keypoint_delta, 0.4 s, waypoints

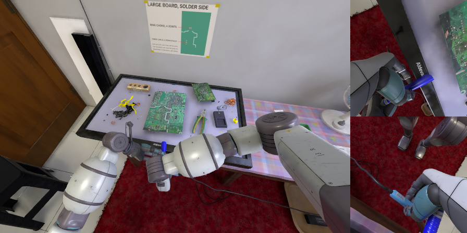R -41 793 233, 8 74 66, -11 67 -74, 13, tips 19 42 153, 29 75 154, 6 76 155. L -75 701 296, 95 31 -2, 31 -95 0, 18, tips 21 -39 153, 30 -77 155, 6 -78 155. Base. Head 0 52. Camera 1315, 0 78 62, 100 0 0

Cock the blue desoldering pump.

R501499518500514485503496503t505529489i500482493m500489495 L500499505496514501505486501t501489497i500508498m500505498 B500500500
